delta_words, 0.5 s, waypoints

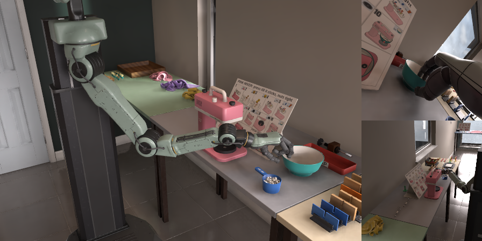R 399 678 1199, 57 82 0, 82 -57 -1, 31, tips 19 31 148, 30 81 150, 9 81 150, -14 49 80. Base. Camera 1549, -1 39 92, 100 3 0

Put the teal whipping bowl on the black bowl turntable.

R down 1 tipaway 0 close 9t500504500i500495500m500495500r500500500
